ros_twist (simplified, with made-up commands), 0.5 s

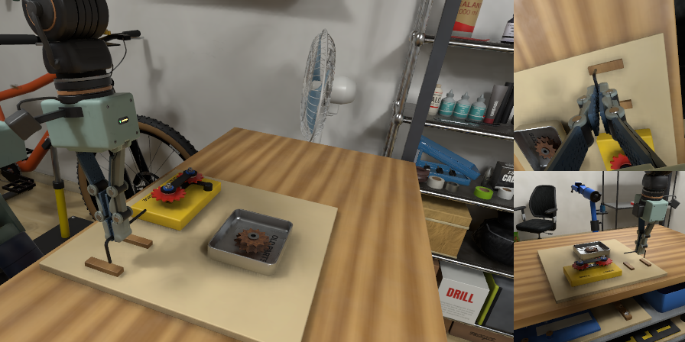R 522 -55 73, 18 -1 -98, -98 0 -18, 2. Base. Camera 825 -412 372, -26 88 -41, 94 33 10

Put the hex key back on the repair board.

twist: {linear: {x: -0.023, y: 0.000, z: -0.026}, angular: {x: 0.00, y: 0.10, z: 0.00}}
gripper: {position: 0.000}
cmd_vel: {linear: {x: 0.000, y: 0.000}, angular: {z: 0.000}}
